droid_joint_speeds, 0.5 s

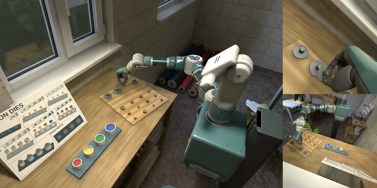R joints 83 63 -87 84 -113 54 -147, 644 -363 107, 0 -1 -100, 100 -9 0, 4, tips 16 34 124, 16 61 125, 7 45 63, -10 42 56, -22 41 51. Torso joints 645. Base. Camera 118 525 889, 30 -70 -65, -90 -44 6

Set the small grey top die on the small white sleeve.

[0.05, -0.19, -0.05, 0.42, -0.23, 0.19, 0.45, 1.00, 0.000, 0.000, 0.000, 0.000, 0.000, 0.000, 0.000, 0.000, 0.000, 0.000, 0.000, 0.000, 0.000, 0.000, 0.000, -0.002, 0.000, 0.000, 0.000]
